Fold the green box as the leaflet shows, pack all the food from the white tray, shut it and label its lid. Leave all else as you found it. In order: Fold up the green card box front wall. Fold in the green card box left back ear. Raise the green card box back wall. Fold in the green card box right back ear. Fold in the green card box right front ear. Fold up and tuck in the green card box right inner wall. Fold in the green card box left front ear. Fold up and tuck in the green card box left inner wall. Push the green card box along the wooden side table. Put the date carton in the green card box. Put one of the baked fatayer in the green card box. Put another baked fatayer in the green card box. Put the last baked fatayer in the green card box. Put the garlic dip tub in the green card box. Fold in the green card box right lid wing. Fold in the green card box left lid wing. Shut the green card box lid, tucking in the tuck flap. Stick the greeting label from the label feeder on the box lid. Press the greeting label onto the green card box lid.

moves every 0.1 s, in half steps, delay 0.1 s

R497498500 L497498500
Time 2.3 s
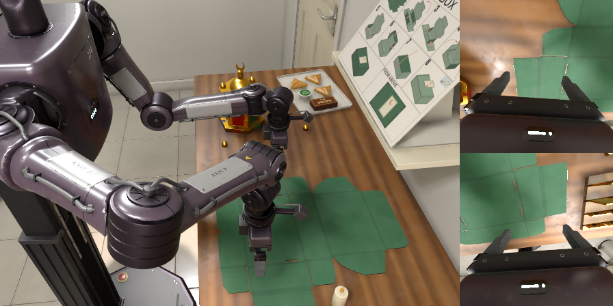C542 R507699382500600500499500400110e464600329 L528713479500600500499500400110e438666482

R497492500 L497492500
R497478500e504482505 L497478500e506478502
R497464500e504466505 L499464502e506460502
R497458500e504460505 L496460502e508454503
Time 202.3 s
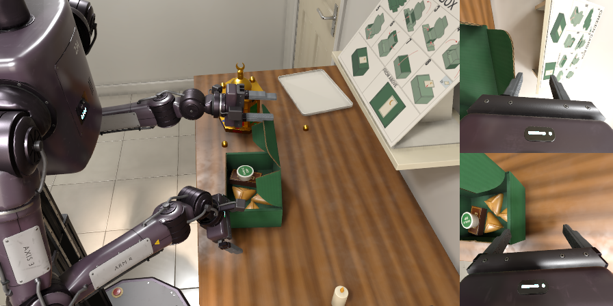C542 R494717412543586527508526404110e407660334 L523652463600507500507400500056e378661463

L512534501499500504500
L509526502
L504512501500500503500
hold
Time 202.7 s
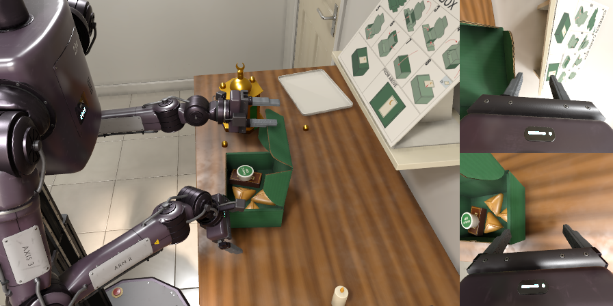C542 R494717411544586526507526404110e407660334 L525657463600508500508400500056e380661463

hold
L501528498500500517500
L505548494500500533500
L505546494501500536500
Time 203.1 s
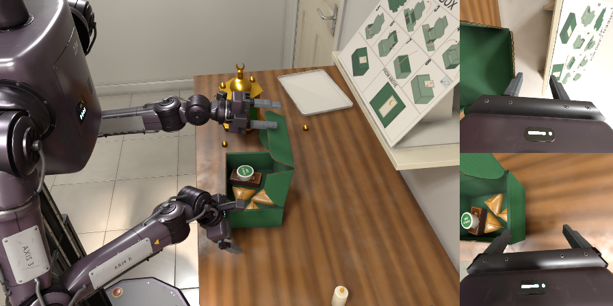C542 R494717411544586526507526404110e407660334 L526660463599516500516401500056e381662463

L503534492499500537500
L501524496499500537500e535506497
L498528496498502539500
L497524498499502537500
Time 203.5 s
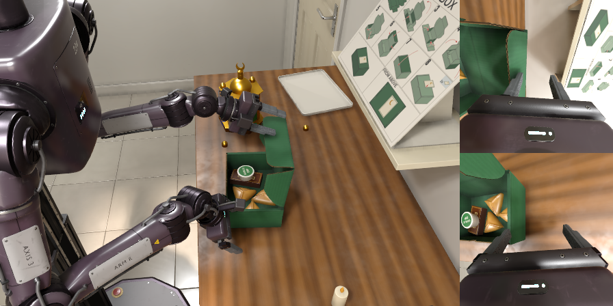C542 R494717412544586527507526404110e407660334 L527666462591541500541409499056e387663461

L494524498499500537500
L490526497500500540500
L487526498498500539500
L485524496499500537500
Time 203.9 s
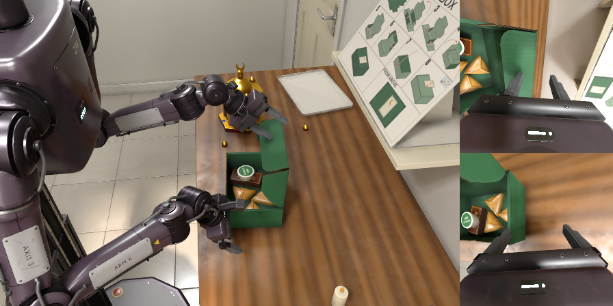C542 R494717412544586527507526404110e407660334 L526671462576565500565424499056e398664463

L484526495499500537500
L480528497499500537500
L474530498499500537500
L468532499499500537500
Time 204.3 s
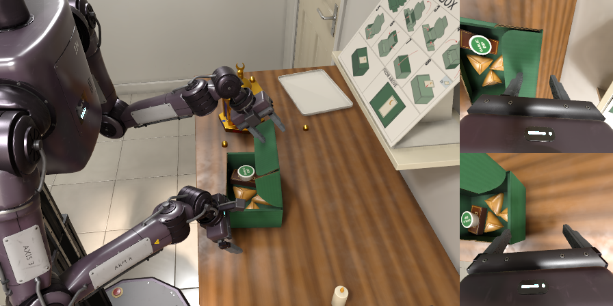C542 R494717412544586527507526404110e407660334 L522676462556583501583444500056e409664472

L467534497499500534500
L477524497499500522500
hold
L496508499500500503500
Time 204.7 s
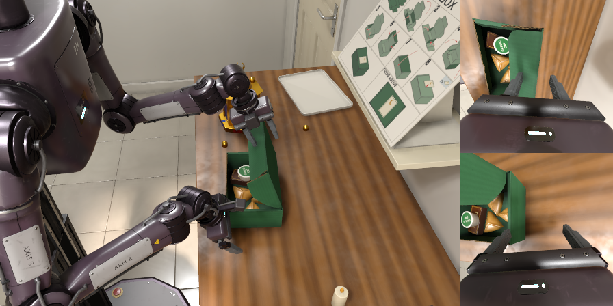C542 R494717412544586527507526404110e407660333 L517680462538592500592462500056e415663476

hold
L496506499
L481514498499502494500
L464522498500504487500
